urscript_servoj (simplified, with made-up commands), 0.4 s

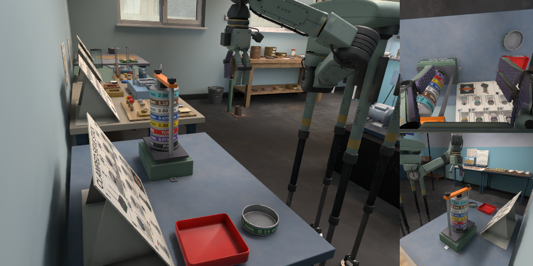R joints -65 112 68 93 65 110 147, 682 108 370, -1 0 -100, 7 100 0, 102. Torso joints 617. Base. Camera 1114 875 525, -36 -86 -37, -93 37 5
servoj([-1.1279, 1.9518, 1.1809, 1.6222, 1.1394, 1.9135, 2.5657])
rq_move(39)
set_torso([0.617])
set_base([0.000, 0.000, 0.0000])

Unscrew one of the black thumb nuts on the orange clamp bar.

servoj([-0.8264, 1.9783, 1.2839, 1.3355, 1.2196, 1.9241, 2.7013])
rq_move(53)
set_base([0.000, 0.000, 0.0001])
